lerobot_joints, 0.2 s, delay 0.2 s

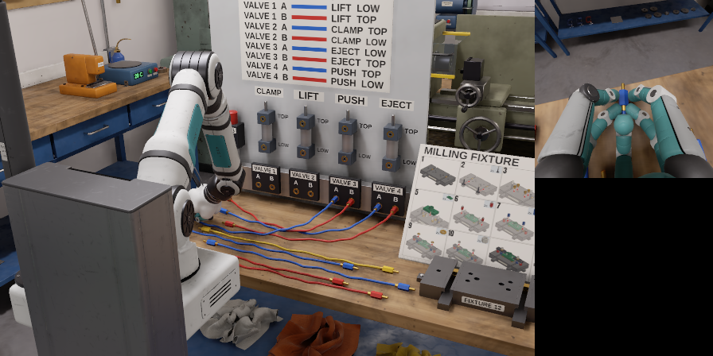R joints -18 51 100 93 41 3, 614 348 17, 18 74 -64, 45 -64 -62, 21, tips 0 -25 147, 23 -7 147, 6 8 145, 12 -17 93, -10 -4 145. Torso joints 716. Base. Camera -719 -664 799, 81 45 -38, 47 -88 -3
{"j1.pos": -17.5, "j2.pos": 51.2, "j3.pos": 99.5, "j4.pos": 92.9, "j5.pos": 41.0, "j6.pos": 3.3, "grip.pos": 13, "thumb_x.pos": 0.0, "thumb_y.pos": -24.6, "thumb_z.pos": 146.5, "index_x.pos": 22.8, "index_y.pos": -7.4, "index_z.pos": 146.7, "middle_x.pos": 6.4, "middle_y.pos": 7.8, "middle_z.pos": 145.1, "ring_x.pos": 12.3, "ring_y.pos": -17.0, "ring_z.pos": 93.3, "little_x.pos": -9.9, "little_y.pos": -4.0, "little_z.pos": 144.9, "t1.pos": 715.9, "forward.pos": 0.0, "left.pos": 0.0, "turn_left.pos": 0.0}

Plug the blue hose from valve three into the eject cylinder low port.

{"j1.pos": -17.5, "j2.pos": 48.9, "j3.pos": 100.4, "j4.pos": 91.3, "j5.pos": 41.0, "j6.pos": 5.5, "grip.pos": 4, "thumb_x.pos": 0.0, "thumb_y.pos": -24.7, "thumb_z.pos": 146.6, "index_x.pos": 22.8, "index_y.pos": -7.6, "index_z.pos": 146.1, "middle_x.pos": -2.7, "middle_y.pos": -0.3, "middle_z.pos": 137.9, "ring_x.pos": 12.0, "ring_y.pos": -16.7, "ring_z.pos": 94.0, "little_x.pos": 1.0, "little_y.pos": 2.9, "little_z.pos": 137.1, "t1.pos": 715.9, "forward.pos": -0.1, "left.pos": 0.0, "turn_left.pos": 0.0}
